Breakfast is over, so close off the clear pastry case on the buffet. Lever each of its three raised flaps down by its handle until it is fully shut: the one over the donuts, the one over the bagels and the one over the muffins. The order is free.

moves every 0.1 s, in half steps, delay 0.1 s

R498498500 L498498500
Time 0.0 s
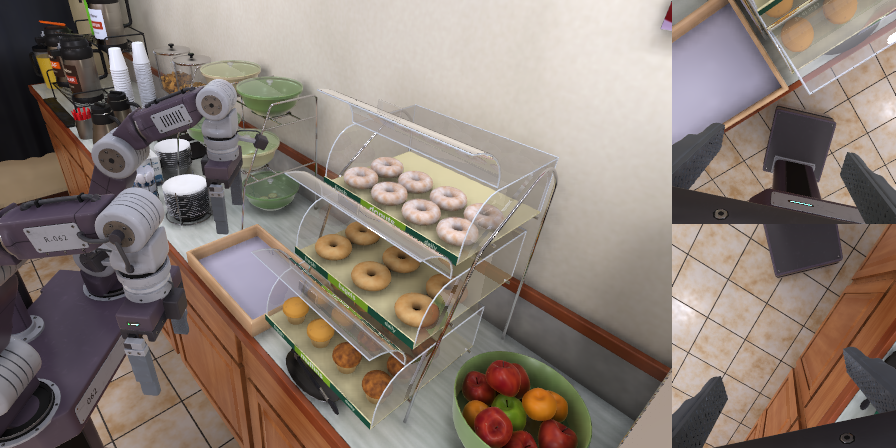C534 R436652372500600500508500600110e376605377 L444643465500600500492500400110e389607470

R498496500 L498496500
R498490500e500492500 L498490500e500490500
R498482500e498480500 L498482500e498480500
R498472500e498470500 L498472500e498470500
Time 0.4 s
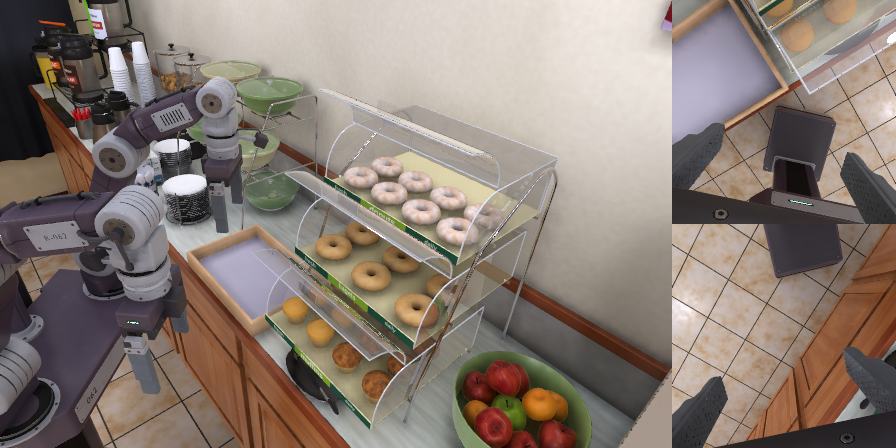C534 R436650372500600500508500600110e377604377 L444642465500600500492500400110e389606470

R496464500e498464500 L496464500e498464500
R496456500e500460500 L496456500e500460500
R498450500e502458500 L498448500e506460499
R498444500e504458500 L498444500e510460499
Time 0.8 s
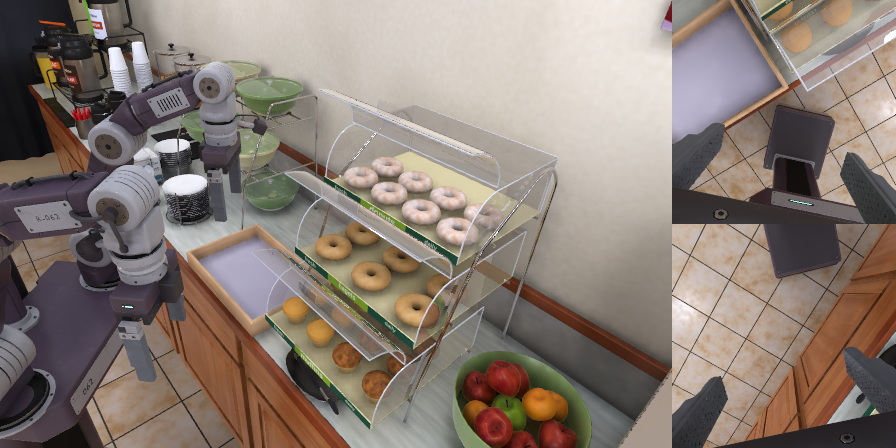C534 R436644372500600500508500600110e376597377 L444635465500600500492500400110e389599470

R498448500e504458500 L498448498e506460499
R498454500e502458500 L498454498e502458500
R498458500e500458500 L498458500e500458500
R498460500e498458500 L498460500e496456500
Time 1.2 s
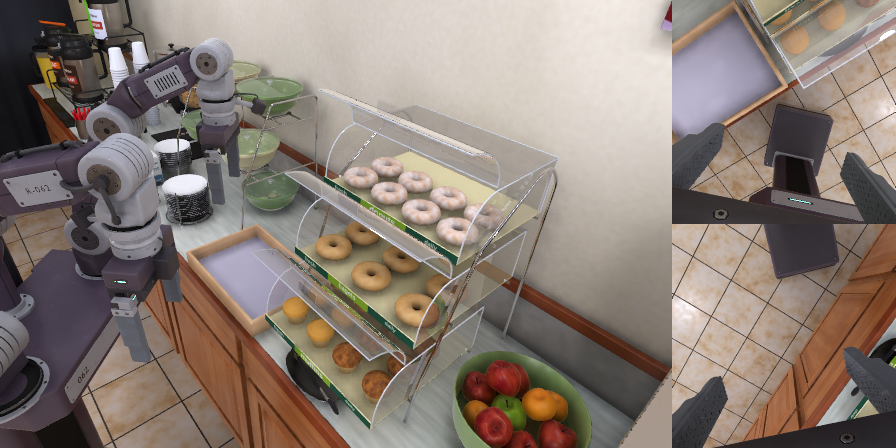C534 R436632372500600500508500600110e377588377 L444623465500600500492500400110e390590470

R496458500e498456500 L496458500e498456500
R496454500e500456500 L496454500e500458500
R498456500e500458500 L498456500e500458500
R498456500e500458500 L498456500e500458500
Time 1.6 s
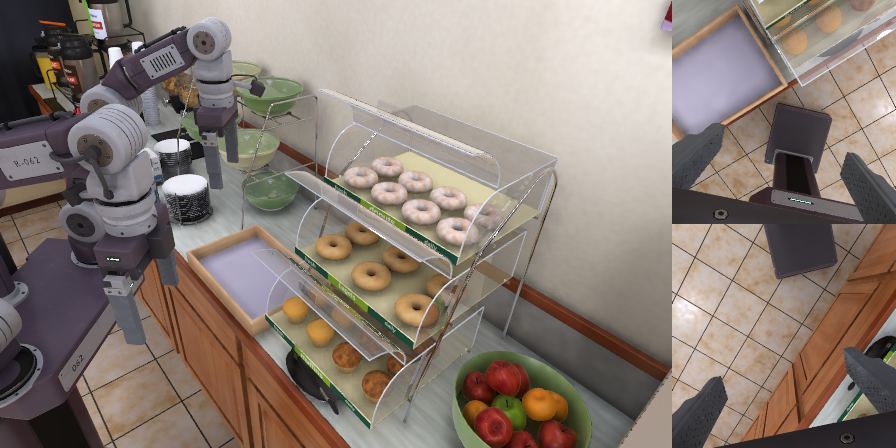C534 R436623372500600500508500600110e377579377 L444614465500600500492500400110e390581470

R498458498e500458500 L498458500e498456500
R498456498e500458500 L498456500e500458500
R498456500e500458500 L498456500e500458500
R496454500e500458500 L496454500e500458500
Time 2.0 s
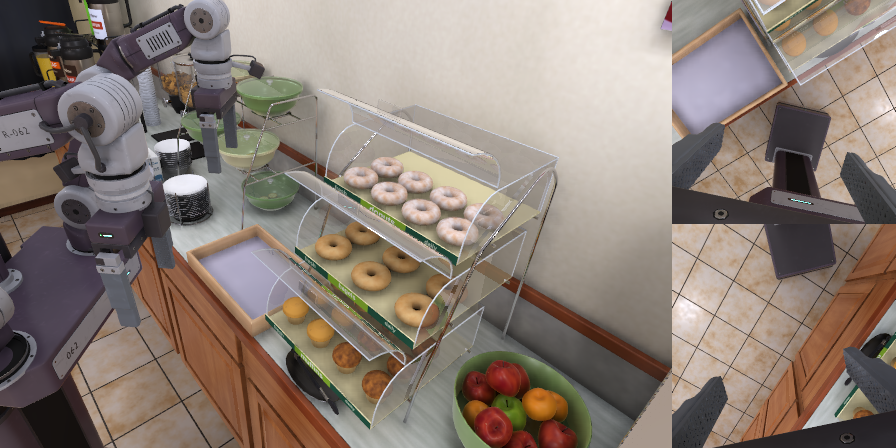C534 R436614372500600500508500600110e377570377 L444606465500600500492500400110e390572470

R496458500e498458500 L496458500e498458500
R498460500e498458500 L498460500e498458500
R498458500e500458500 L498458500e498456500
R498456500e500456500 L498456500e498456500
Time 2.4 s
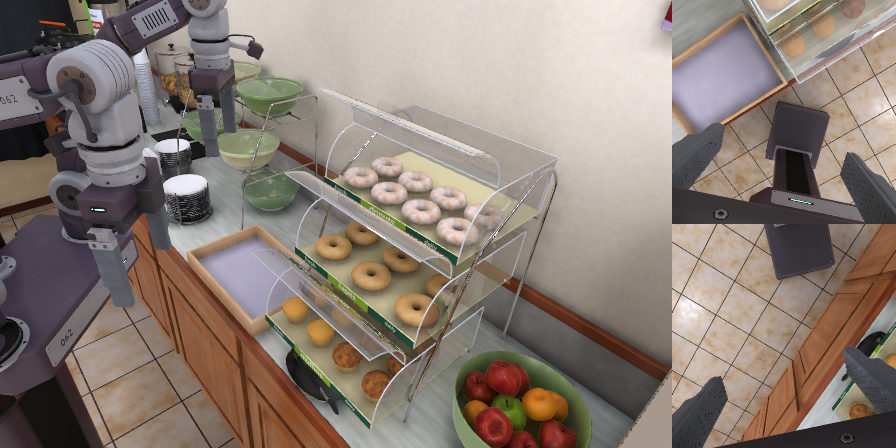C534 R436605372500600500508500600110e377561377 L444597465500600500492500400110e390563470

R498454500e500456500 L498454498e500456500
R496454500e500456500 L496454498e500456500
R496454500e500458500 L496454500e500458500
R496458500e498458500 L496456500e500458500
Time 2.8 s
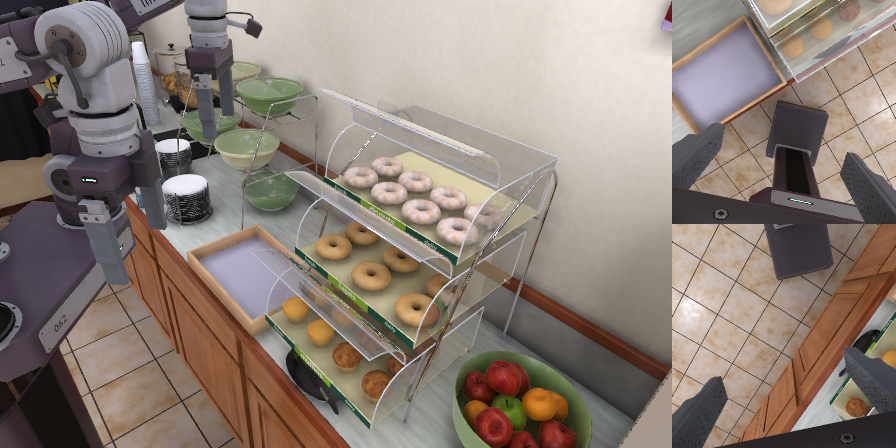C534 R436596372500600500508500600110e377552377 L444587465500600500492500400110e390554470

R498458500e498458500 L498458500e498458500
R498456500e500456500 L498458500e498456500
R498458500e498456500 L498460500e496454500
R498466500e494454501 L498464500e492452501
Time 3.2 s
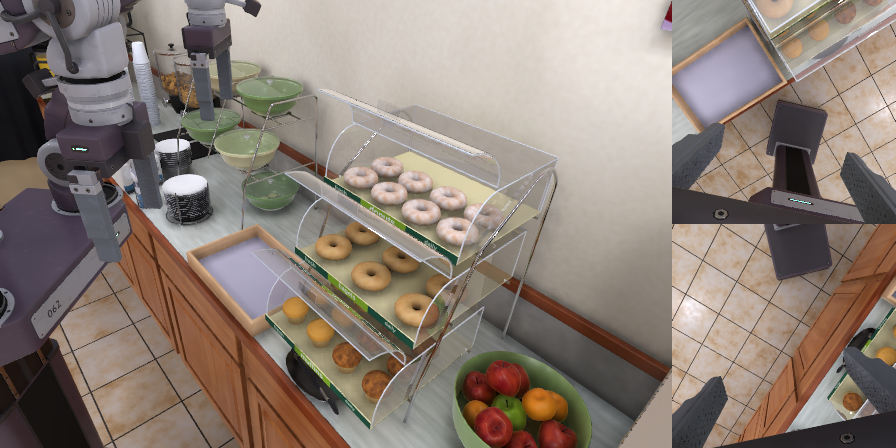C534 R436587372500600500508500600110e377543377 L444579465500600500492500400110e390545470

R496474500e494464501 L496472500e492462501
R496484500e496478500 L496482500e494478501
R496492498
hold
